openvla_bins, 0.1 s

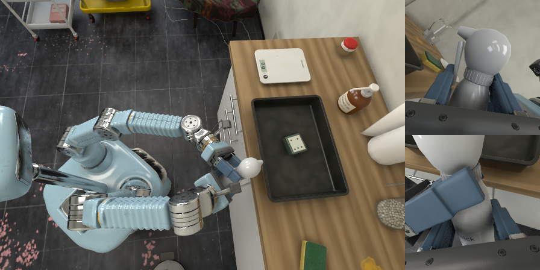R 79 139 656, 52 -14 84, 53 83 -19, 56. L 112 116 618, 66 62 -43, -60 8 -80, 56. Camera 1672, 6 -32 -95

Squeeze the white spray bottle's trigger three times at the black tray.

128 128 128 128 128 128 88 128 128 128 128 128 128 119
